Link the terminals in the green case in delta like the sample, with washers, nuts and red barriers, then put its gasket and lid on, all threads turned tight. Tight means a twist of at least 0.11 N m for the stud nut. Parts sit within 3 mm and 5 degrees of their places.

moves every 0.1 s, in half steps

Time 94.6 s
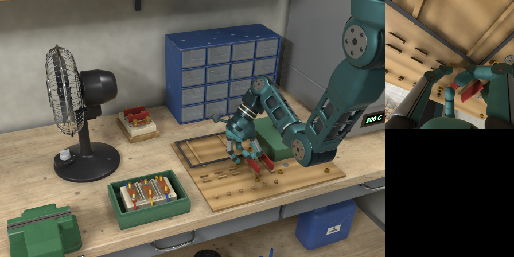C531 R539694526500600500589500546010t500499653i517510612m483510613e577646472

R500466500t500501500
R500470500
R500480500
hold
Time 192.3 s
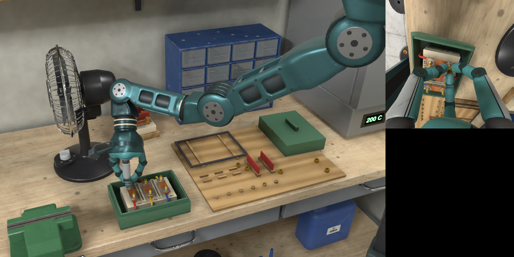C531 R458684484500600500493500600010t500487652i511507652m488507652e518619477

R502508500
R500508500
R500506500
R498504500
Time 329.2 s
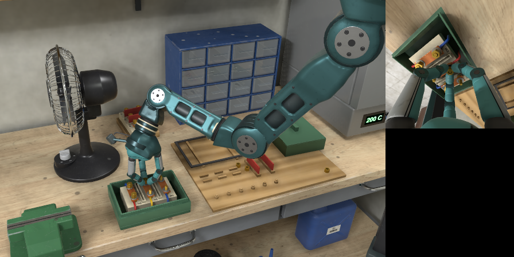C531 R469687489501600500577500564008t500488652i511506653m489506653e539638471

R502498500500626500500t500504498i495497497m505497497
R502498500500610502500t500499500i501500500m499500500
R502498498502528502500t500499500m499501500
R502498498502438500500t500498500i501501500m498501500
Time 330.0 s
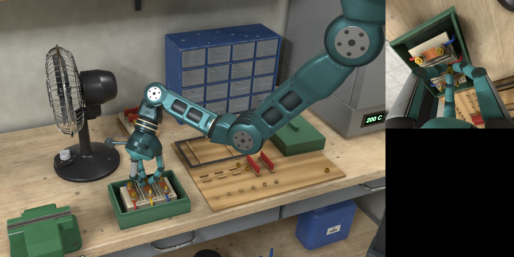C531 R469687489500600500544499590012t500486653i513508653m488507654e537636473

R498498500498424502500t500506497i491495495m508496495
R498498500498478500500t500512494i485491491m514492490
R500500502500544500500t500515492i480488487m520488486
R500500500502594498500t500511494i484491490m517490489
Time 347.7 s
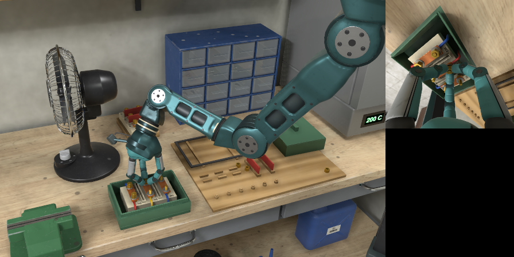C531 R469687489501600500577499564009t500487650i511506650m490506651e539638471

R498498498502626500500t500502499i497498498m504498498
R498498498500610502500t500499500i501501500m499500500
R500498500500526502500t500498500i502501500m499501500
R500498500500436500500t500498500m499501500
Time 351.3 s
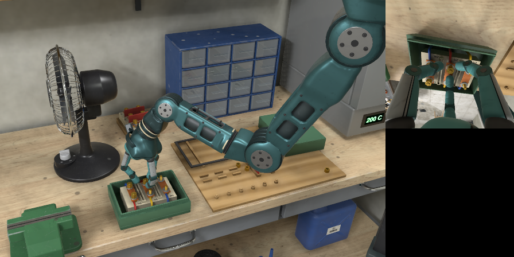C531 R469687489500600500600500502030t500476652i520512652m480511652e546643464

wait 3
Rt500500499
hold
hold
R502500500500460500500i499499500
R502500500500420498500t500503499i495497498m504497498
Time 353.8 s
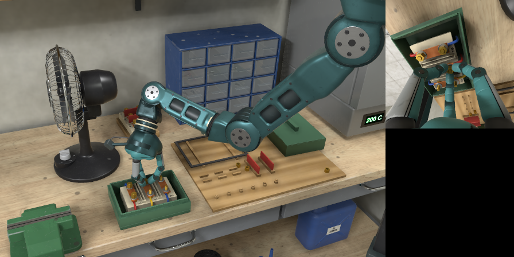C531 R469687489500600500543500590010t500487653i512507653m488507653e535635474

R500500500500506500500t500516491i478487486m518490487
R500500500500540500500i479488487m518490488
R500500500500578500500
R502498500500600500500
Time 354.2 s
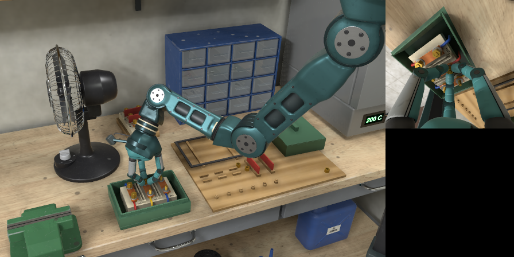C531 R469687489500600500572500569008t500488652i511506653m489507652e539638472

R502500500500604500500t500516491i479488486m519489487
R500500500500604500500
R500498498500598500500t500518490i477486484m521488485
R500498498500564502500t500520489i474485482m524486483
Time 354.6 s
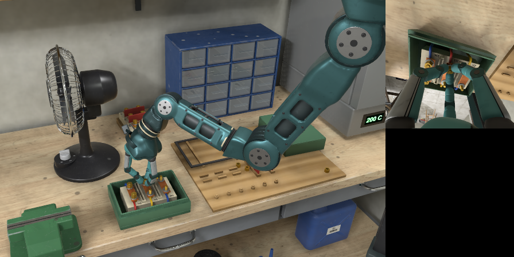C531 R469687489500600500600500507008t500488652i511506653m489506652e545643465

Rt500521487i473484480m525486481
Rt500520488
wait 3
Rt500511495i486491492m513492492
Rt500499500i499500500m501500500
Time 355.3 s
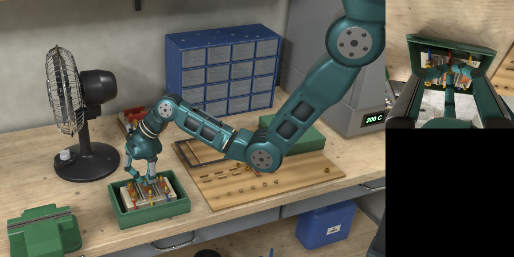C531 R469687489499600500600501503009t500488652i511507653m489507652e546643464

Ri501500500m499500500
Rt500499500i501501500m499501500
Rt500499499i501501499m499501499
Rt500498499i501501499m498501499
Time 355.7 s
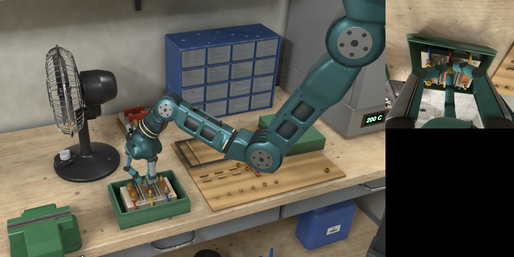C531 R469687489499600500600501503014t500486652i514508653m487508652e546643464

Rt500492500i507504499m493504500
Rt500492501i508505499
Ri505503500
Rt500497500
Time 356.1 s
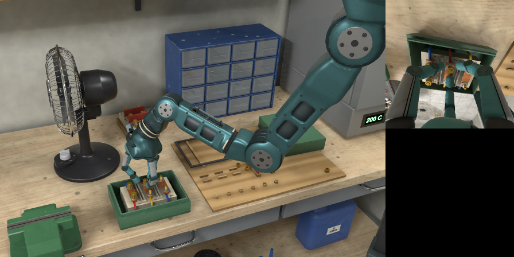C531 R469687489499600500600501503030t500477653i521512653m480512652e546643464

hold
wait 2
R502500500500456498500t500501500i499499500m501500500
R502500500500408498500t500504499i495497498m505497498
R499500504500384500500t500501500i499500500m501500500
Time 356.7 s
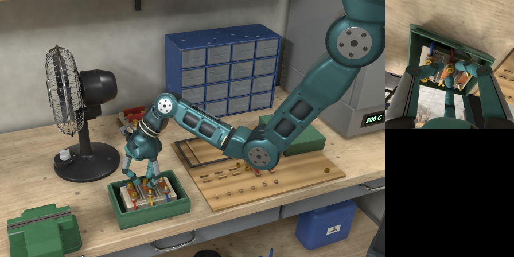C531 R469687489501600500595499532027t500478652i519511652m481511652e544642467

R498500502500382502500
R498500502500384502500
R498498500500392500500
R498498500498428500500
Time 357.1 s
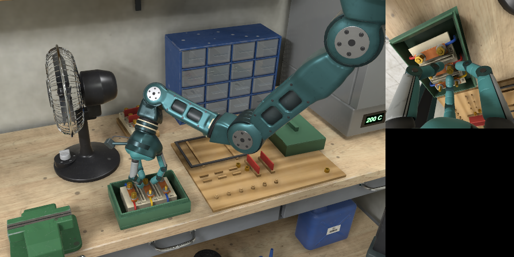C531 R469687489500600500542500591027t500478652i519511652m481511652e535635474

hold
hold
R502500500t500502500i498499500m502499500
Rt500505500i496497500m504498500
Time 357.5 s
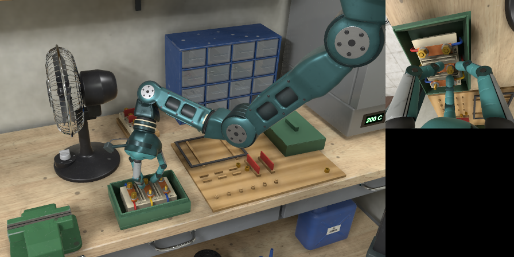C531 R469687489500600499530501595027t500478652i519511653m481511652e533633475

hold
Rt500505500i495497500m504498500
Rt500505500i495497500m504498500
Rt500505500i495497500m504498500
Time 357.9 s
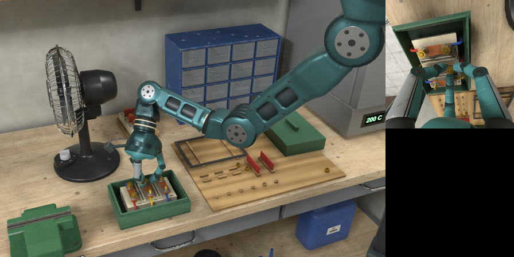C531 R469687489500600499530500595015t500485652i514508653m486508652e533633475

Rt500505500i495497500m504498500
Rt500501500i498499499m501500500
Rt500507496i489494493m510494494
Rt500515491i479488486m520489487
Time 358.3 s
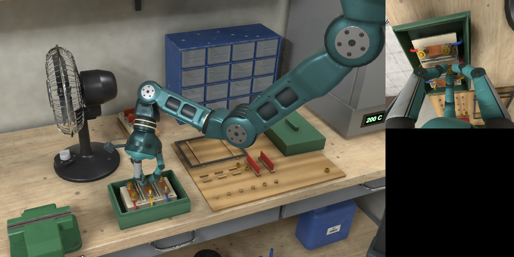C531 R469687489500600500530500595009t500488652i511507653m488507652e533633475

R500500500500506500500t500521487i473485480m526485481
R500498500502538500500m525486482
R500498500502574500500t500514492i481489487m518490488
R502498500500594500500
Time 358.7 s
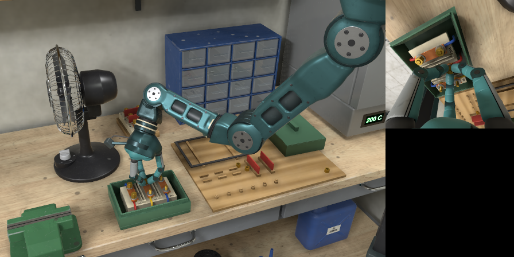C531 R469687489500600500560500580008t500488652i511506652m488507652e536636473

R502498500500592502500t500516491i478487485m521488486
R500498500500562502500t500519489i476486482m523486483
Rt500520488i474485481m525486482
hold
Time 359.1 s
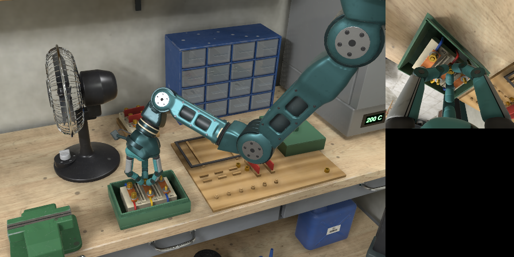C531 R468687488500600500584501554009t500490651i512507653m488507652e542640469

Rt500518489
Rt500513492i479488486m520489487
Rt500504498i492495496m507496496
Rt500499500i499500500m499500500
Rt500498500i501500500m499501500
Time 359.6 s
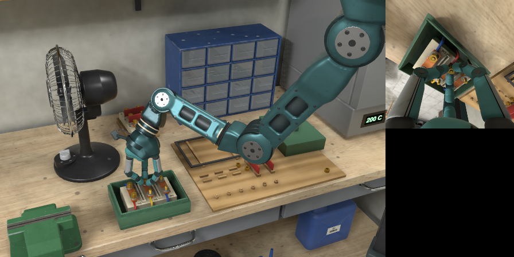C531 R468687488499600500584501554011t500489651i513508653m487508652e542640469

Rt500498500m499501500
Rt500498499i501501499m499501499
Rt500495500i505503499m496503500
Rt500490500i507504499m493504500
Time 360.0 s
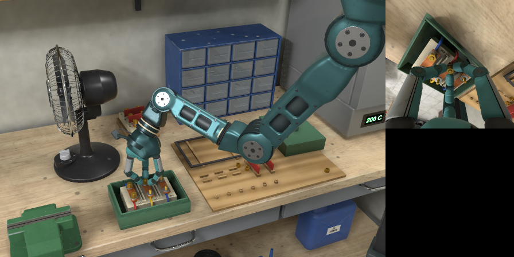C531 R469686489499600500584500554017t500485651i515509653m485509652e542641469

Rt500491501i505503500m495503500
Rt500495501
hold
hold
R500486500t500502499i498499499m501499499
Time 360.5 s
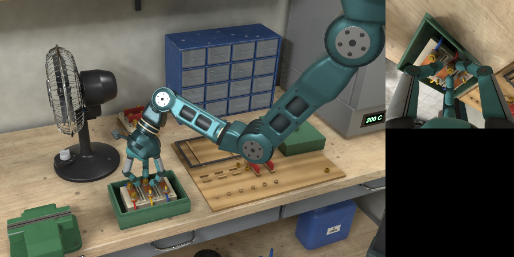C531 R469687489500600500584500554030t500476652i520512652m480512652e542641469

R506470501500504500500t500506498i493496497m507496497
R529454507500520500500t500502500i498499500m501499500
R558452514500538498500t500505498i494496497m506497498
R590464522500550498500t500498501i503502502m497502502
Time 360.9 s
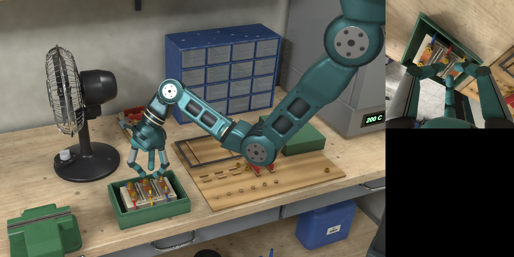C531 R474679490500600500591500542021t500480651i516509651m483510651e546643468

R611482526500556500500
R623496528500556500500
R625500528500554498500
R623502530500552498500
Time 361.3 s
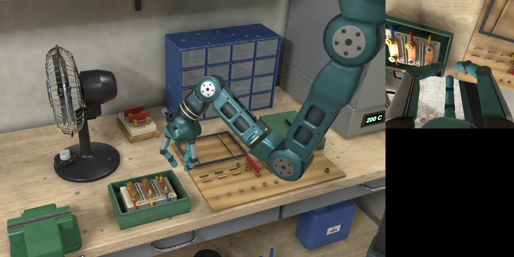C531 R498676496499600500600501505027t500478652i519511653m481511652e564649462

R621502529500550498500
R621502529500548498500
R623502530500544498500
R625502530500538498500
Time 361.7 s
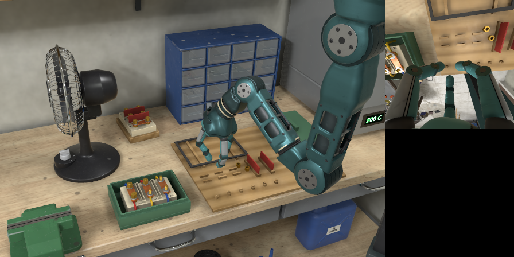C531 R523676501499600500596501471027t500478652i519511653m481511652e578651452

R625502530500534498500
R623502530500530498500
R621502529500528498500
R623502530499524496500
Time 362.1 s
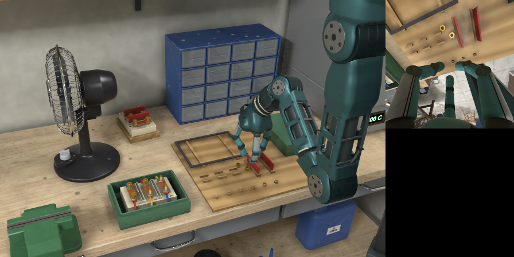C531 R548676507499600500587501450027t500478652i519511653m481511652e582651443

R622502532501520496500
R624502532500514498500
R622502532500510498500
R624502532500506498500
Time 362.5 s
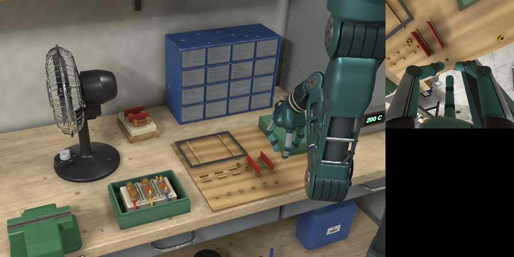C531 R573676513499600500580501440027t500478652i519511653m481511652e579651446

R624502532500504498500
R624506532
R619514529
R599534524
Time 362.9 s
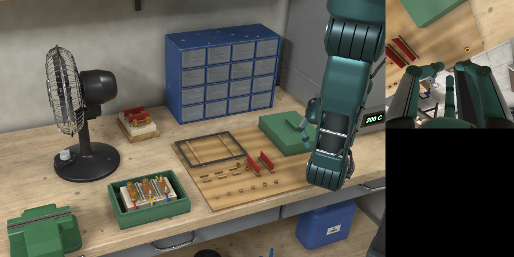C531 R598678519499600500579501439027t500478652i519511653m481511652e583651457

R576554519500498498500
R545562512
R520558503500498498500
R504544501500498498500
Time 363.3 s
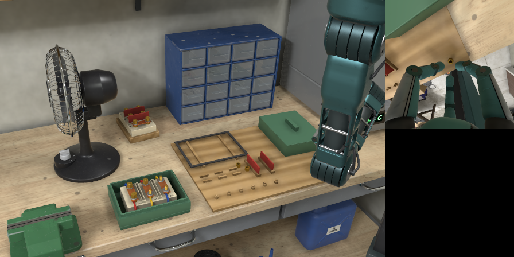C531 R609689521499600500580500440027t500478652i519511653m481511652e586651460

R500528500
R500512500
R500504500
hold
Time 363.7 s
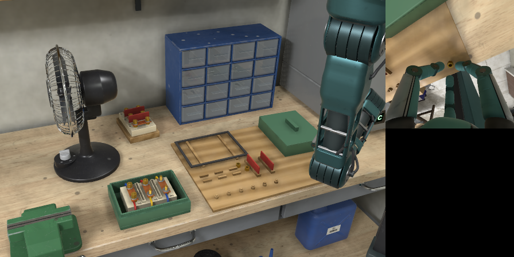C531 R609693521500600500580500440027t500478652i519511653m481511652e585651459

hold
hold
hold
R500506500
R500510500
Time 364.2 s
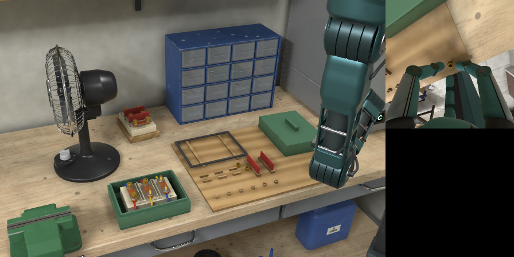C531 R609694521500600500580500440027t500478652i519511653m481511652e585651459

R500514500
R502514500500502500500
R500516498
R500516498
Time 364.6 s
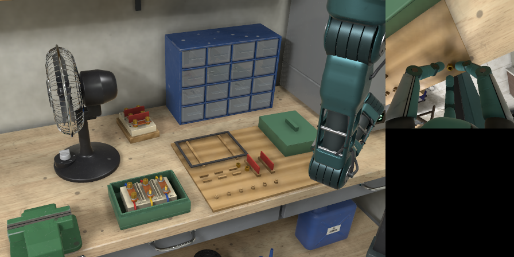C531 R609697521500600500580500439027t500478652i519511653m481511652e585651458

R500516500
R500516500
R500510500
hold
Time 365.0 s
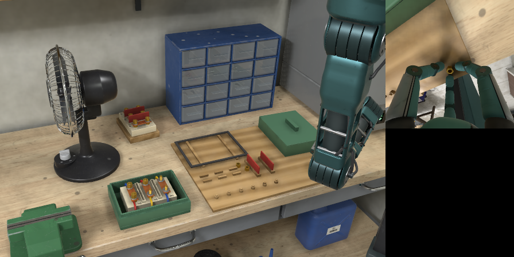C531 R609699521500600500580500439027t500478652i519511652m481511652e585651458

Rt500502500i498499500m502499500
Rt500504500i496497500m504498500
Rt500504500
Rt500504500i495497500m504498500
Rt500504500i496497500m504498500
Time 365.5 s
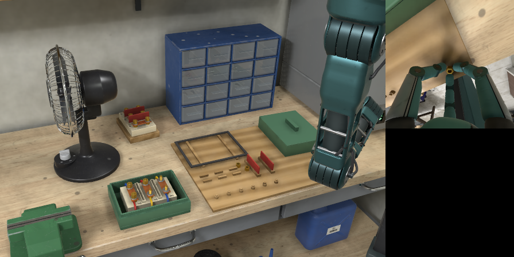C531 R609699521500600500580500439017t500483652i514508653m485509652e585651458

Rt500504500i496497500m504498500
Rt500504500i495497500m504497500
Rt500504500i495497500m504497500
Rt500502499i497498498m503498498
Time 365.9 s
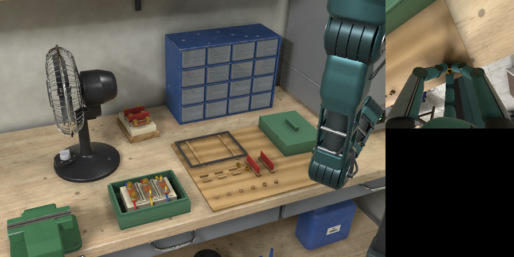C531 R609699521500600500580500439011t500486653i511506654m487507653e585651458

Rt500505497i493496495m507496495
Rt500506496i491495494m509495494
R500496500m508495496
R500490500i493496496
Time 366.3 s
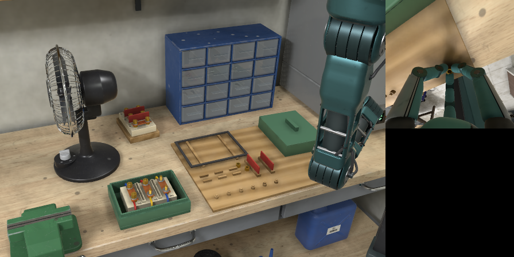C531 R609699521500600500580500439010t500487652i511506652m488507652e585651458

R500482500m507496496
R500480500
R500482500
R500484500
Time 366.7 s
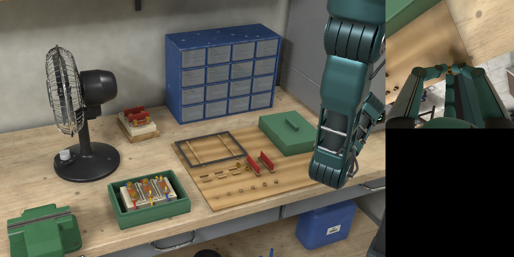C531 R609695521500600500580500439010t500487652i511506652m488507652e585651458

hold
hold
hold
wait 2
R500484502
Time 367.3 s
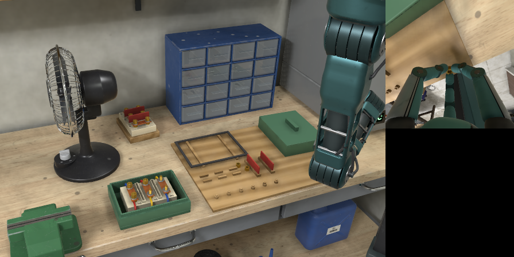C531 R609694521500600500579500439010t500487652i511506652m488507652e585651458

R496466499
R483438495500502500500
R464420487500504500500
R431428478
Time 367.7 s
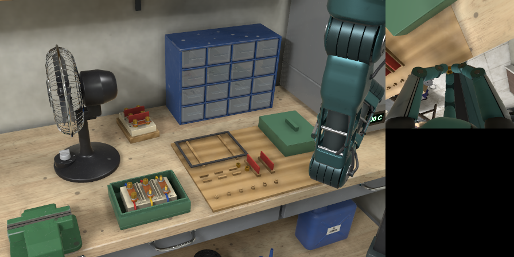C531 R604681520500600501578500438010t500487652i511506652m488507652e585651459

R400452468
R381478461498498502500
R377492460500494502500
R377500460500488502500
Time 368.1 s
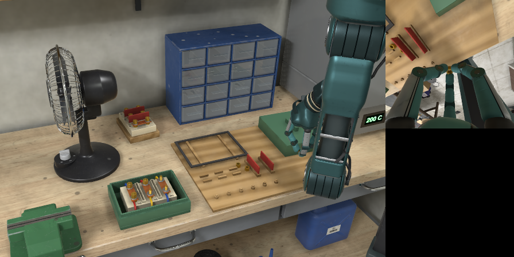C531 R580676512500600500580500440010t500487652i511506652m488507652e579651448

R377500460500484502500
R377502460500478502500
R377502460500472502500
R377500462500464502500
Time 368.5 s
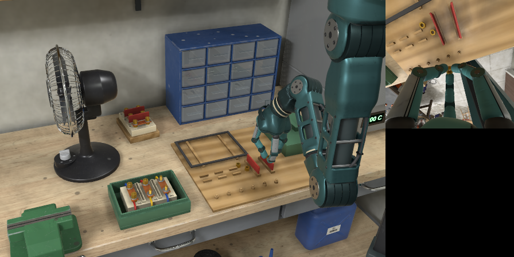C531 R555676504501600500589499454010t500487652i511506652m488507652e581651439

R377500462500458502500
R375502462500450502500
R375502462500444502500
R376500464500438502500
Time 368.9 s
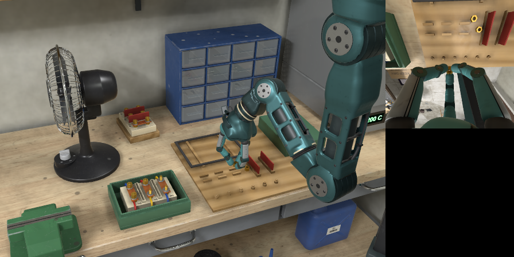C531 R530676496501600500599499489010t500487652i511506652m488507652e582651446

R380500465500434502500
R386500466500432502500
R392500467500432502500
R398500470498432502500
